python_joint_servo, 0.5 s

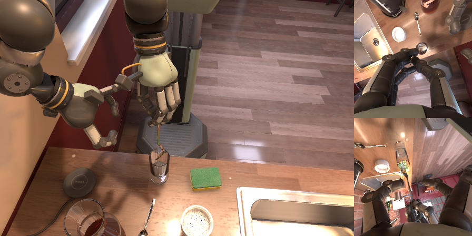R joints 109 16 -127 48 -69 68 -55, 651 -133 1179, -23 51 -83, -97 -11 20, 36, tips 0 -27 129, 23 103 129, 0 26 131, -23 103 129. L joints 126 -10 -126 69 -66 28 -135, 653 -33 1225, 33 12 -94, -48 -84 -27, 0, tips 0 6 144, 23 2 143, 0 -10 147, -23 2 143. Torso joints 862. Camera 963 5 1619, -62 1 -78, -6 100 6
right.servo_j([1.899, 0.274, -2.216, 0.842, -1.207, 1.179, -0.968])
right.gripper.move(0.036)
right.move_thumb(0.000, -0.027, 0.129)
right.move_index(0.023, 0.103, 0.129)
right.move_middle(0.000, 0.026, 0.131)
right.move_ring(-0.023, 0.103, 0.129)
left.servo_j([2.201, -0.178, -2.193, 1.197, -1.158, 0.481, -2.348])
left.gripper.move(0.000)
left.move_thumb(0.000, 0.006, 0.144)
left.move_index(0.023, 0.002, 0.143)
left.move_middle(0.000, -0.010, 0.147)
left.move_ring(-0.023, 0.002, 0.143)
torso.move(0.862)

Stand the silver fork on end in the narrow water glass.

right.servo_j([1.898, 0.274, -2.214, 0.843, -1.207, 1.177, -0.968])
right.move_thumb(0.000, -0.027, 0.130)
left.servo_j([2.044, -0.156, -2.169, 1.226, -1.134, 0.310, -2.320])
left.move_thumb(0.000, -0.004, 0.140)
left.move_middle(0.000, 0.008, 0.139)
